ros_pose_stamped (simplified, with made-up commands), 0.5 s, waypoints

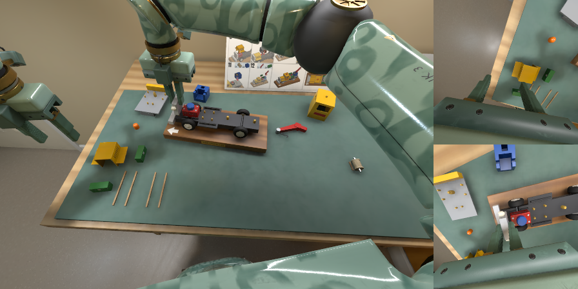R 554 30 115, 0 0 -100, -35 -94 0, 13. L 464 297 125, 0 0 -100, -11 -99 0, 62. Base. Head -10 55. Camera 165 -12 436, 57 -10 -82, -17 -98 0
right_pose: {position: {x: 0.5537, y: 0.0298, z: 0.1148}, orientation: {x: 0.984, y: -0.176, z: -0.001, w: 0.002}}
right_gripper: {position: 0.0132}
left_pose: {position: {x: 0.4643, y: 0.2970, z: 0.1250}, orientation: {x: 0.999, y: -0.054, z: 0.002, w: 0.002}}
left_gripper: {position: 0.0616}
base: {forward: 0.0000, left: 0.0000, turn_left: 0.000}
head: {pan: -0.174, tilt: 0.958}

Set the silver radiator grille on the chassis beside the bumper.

right_pose: {position: {x: 0.5538, y: 0.0297, z: 0.1049}, orientation: {x: 0.984, y: -0.176, z: -0.001, w: 0.002}}
right_gripper: {position: 0.0000}
left_pose: {position: {x: 0.4642, y: 0.2971, z: 0.1250}, orientation: {x: 0.999, y: -0.054, z: 0.002, w: 0.002}}
